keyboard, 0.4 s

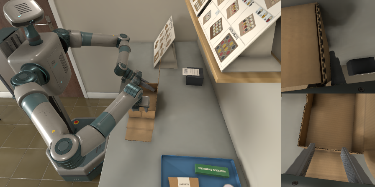R -42 762 670, 7 91 41, 99 -1 -15, 64. L 46 816 903, 80 58 -11, 14 0 99, 10. Base. Camera 845, -3 69 72, 100 5 0

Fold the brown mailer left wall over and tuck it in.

L> x1
